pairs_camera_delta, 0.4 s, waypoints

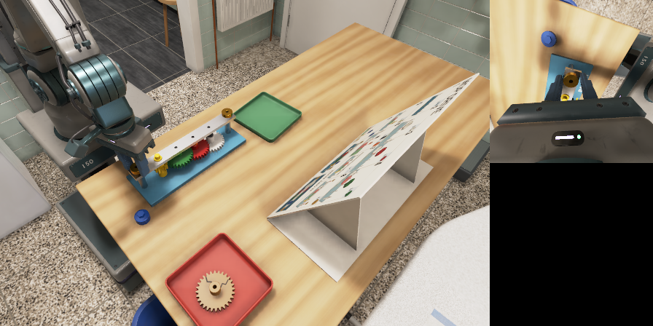R -237 8 668, 0 62 78, -90 -34 27, 33. Base. Camera 617, 1 -63 -78

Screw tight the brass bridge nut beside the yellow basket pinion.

position x=+0 y=-1 z=+1 rotation rx=-0.1 ry=+1.3 rz=+1.5 grip=-33 | base forward=+0 left=+0 turn_left=+0.0
